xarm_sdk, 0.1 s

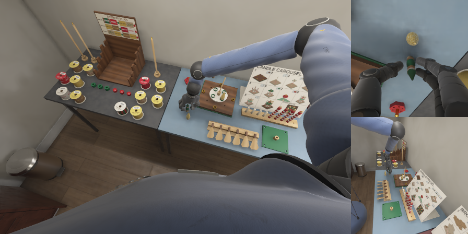R 671 -170 50, 14 3 -99, 7 100 4, 30, tips 0 -27 176, 15 25 178, -15 26 178. Base. Camera 123 -15 931, 48 -6 -88, -12 -99 0
arm.set_servo_cartesian([671.1, -170.1, 50.1, 177.6, 7.9, 175.8])
arm.set_gripper_position(167)
arm.move_thumb(0.0, -26.9, 176.4)
arm.move_index(15.2, 25.1, 178.3)
arm.move_middle(-15.2, 25.9, 178.0)
base.move(0.0, 0.0, 0.0)

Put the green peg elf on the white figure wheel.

arm.set_servo_cartesian([671.2, -169.8, 42.7, 177.5, 8.1, 175.7])
arm.set_gripper_position(145)
arm.move_thumb(0.0, -25.9, 176.4)
arm.move_index(15.2, 23.1, 178.4)
arm.move_middle(-15.2, 24.8, 178.0)
